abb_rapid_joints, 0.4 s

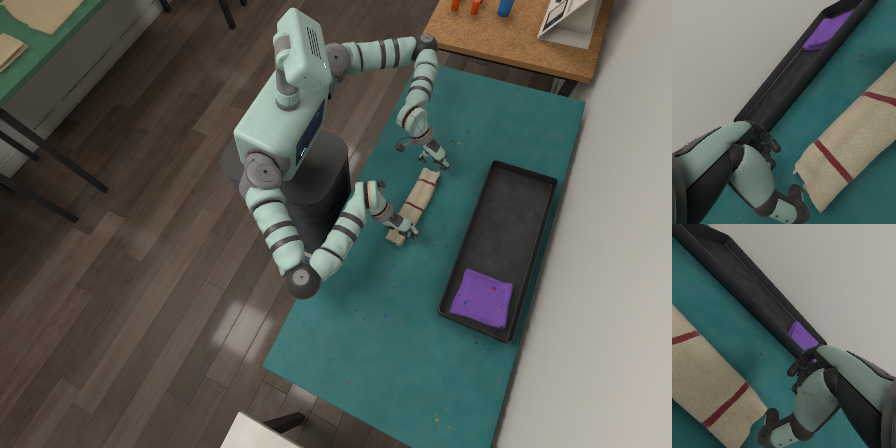R joints 79 62 -64 131 79 -111 126, 498 -144 71, 6 -1 -100, 99 -9 6, 30, tips 13 10 91, 13 69 91, 6 36 62. L joints 80 60 -64 127 79 -101 111, 504 122 65, 0 0 -100, -100 8 0, 31, tips 13 -10 91, 13 -69 92, 5 -37 62. Torso joints 157. Base. Camera 599 -579 1117, -26 33 -91, 90 43 -10
T_ROB_R: MoveAbsJ [79.3,62.1,-64.0,131.1,78.8,-110.5,125.7], vmax, fine, tool0;
T_ROB_R: g_MoveTo 30.3;
T_ROB_R: Set_thumb [13.3,9.6,90.8];
T_ROB_R: Set_index [13.0,69.0,91.3];
T_ROB_R: Set_middle [5.5,36.1,61.9];
T_ROB_L: MoveAbsJ [80.2,60.2,-64.1,126.5,78.5,-100.8,111.0], vmax, fine, tool0;
T_ROB_L: g_MoveTo 30.6;
T_ROB_L: Set_thumb [12.7,-9.8,90.9];
T_ROB_L: Set_index [12.7,-69.2,91.6];
T_ROB_L: Set_middle [5.3,-36.9,62.0];
Set_torso [156.6];
Set_base [0.0,0.0,0.0];

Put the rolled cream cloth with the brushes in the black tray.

T_ROB_R: MoveAbsJ [77.8,61.4,-65.7,132.2,79.3,-110.3,127.6], vmax, fine, tool0;
T_ROB_R: g_MoveTo 30.4;
T_ROB_R: Set_thumb [13.0,8.9,90.9];
T_ROB_R: Set_index [13.0,69.2,91.4];
T_ROB_R: Set_middle [5.5,36.5,61.7];
T_ROB_L: MoveAbsJ [78.5,58.9,-65.3,126.9,75.6,-100.9,112.4], vmax, fine, tool0;
T_ROB_L: g_MoveTo 30.5;
T_ROB_L: Set_thumb [12.2,-9.8,90.8];
T_ROB_L: Set_index [12.6,-69.4,91.6];
T_ROB_L: Set_middle [5.3,-36.4,61.4];
Set_torso [155.7];
Set_base [-0.1,0.0,0.0];
